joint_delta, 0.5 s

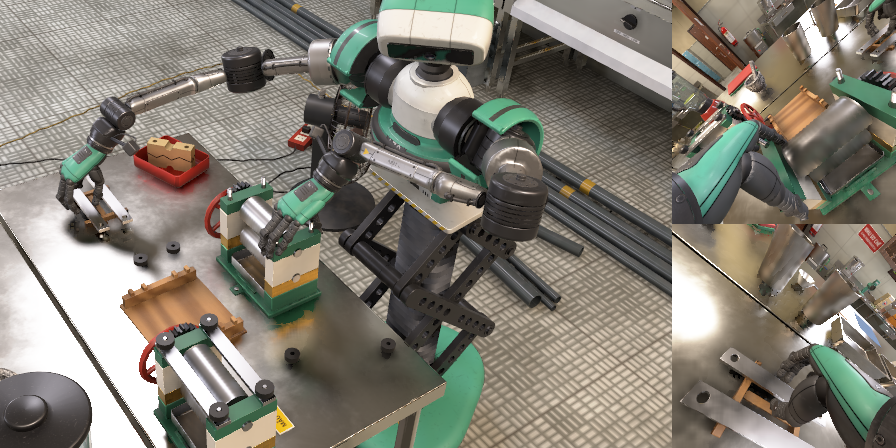R joints 72 51 -62 63 67 -53 10, 670 -403 23, 0 0 -100, 100 0 0, 32, tips 15 23 124, 23 70 126, 6 70 126, -10 40 66, -21 39 60. L joints 121 48 -104 131 67 -73 82, 439 70 158, 1 -2 -100, -99 12 -1, 95, tips 14 12 123, 20 -87 129, 3 -111 124, -14 -109 121, -28 -97 106. Torso joints 239. Base. Camera 1174 1072 1183, -50 -60 -62, -80 60 7

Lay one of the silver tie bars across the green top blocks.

R500501500502500500501487t500502500i500491500m500490500l500500499 L499499498503495498505501t500503498i500497500m500496499r500497498l500498499 B500500500
